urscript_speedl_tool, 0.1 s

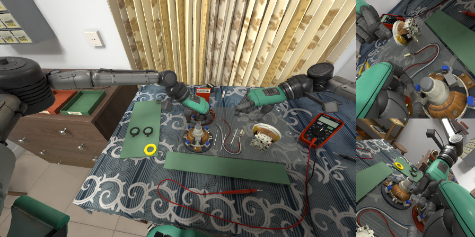R 210 366 322, -34 94 1, -94 -34 3, 22, tips 17 21 106, 17 73 108, 6 44 74, -10 40 66, -22 39 59. L 56 413 347, 4 100 -1, -99 4 14, 8, tips 18 -31 107, 18 -62 109, 7 -45 62, -11 -43 56, -22 -42 51. Base. Head 18 36. Camera 472, -5 73 68, 100 6 0

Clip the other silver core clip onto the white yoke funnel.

speedl(in_tool([0.000, 0.000, 0.000, 0.00, 0.00, 0.00]), a=5) # right
rq_move(196) # right
set_thumb([0.000, 0.000, 0.000]) # right
set_index([0.000, 0.000, 0.000]) # right
set_middle([0.000, 0.000, 0.000]) # right
set_ring([0.000, 0.000, 0.000]) # right
set_little([0.000, 0.000, 0.000]) # right
speedl(in_tool([0.007, -0.001, 0.016, -0.01, -0.08, -0.09]), a=5) # left
rq_move(255) # left
set_thumb([0.000, 0.000, 0.000]) # left
set_index([0.000, 0.000, 0.000]) # left
set_middle([0.000, 0.000, 0.000]) # left
set_ring([0.000, 0.000, 0.000]) # left
set_little([0.000, 0.000, 0.000]) # left
set_base([0.000, 0.000, 0.00])
set_head([0.00, 0.00])
